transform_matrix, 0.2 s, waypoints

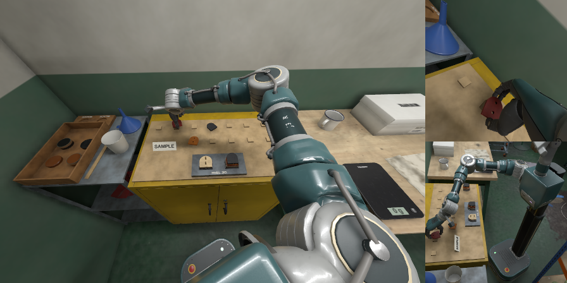R 687 -116 55, 0 0 -100, 99 -15 0, 45, tips 15 17 124, 24 77 125, 6 77 125, -10 40 60, -21 40 54. Base. Head -27 51. Camera 123 -38 562, 56 -29 -78, -45 -89 0
matrix: 0.147 0.989 0.000 0.687 0.989 -0.147 -0.001 -0.116 -0.001 0.000 -1.000 0.055; gripper: 0.045; thumb: 0.015 0.017 0.124; index: 0.024 0.077 0.125; middle: 0.006 0.077 0.125; ring: -0.010 0.040 0.060; little: -0.021 0.040 0.054
base: 0.000 0.000 0.000
head: -0.471 0.887

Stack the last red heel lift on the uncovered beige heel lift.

matrix: 0.156 0.988 -0.001 0.677 0.988 -0.156 0.000 -0.117 0.000 -0.001 -1.000 0.087; gripper: 0.031; thumb: 0.018 0.046 0.117; index: 0.022 0.061 0.122; middle: 0.005 0.062 0.121; ring: -0.010 0.041 0.058; little: -0.021 0.040 0.053
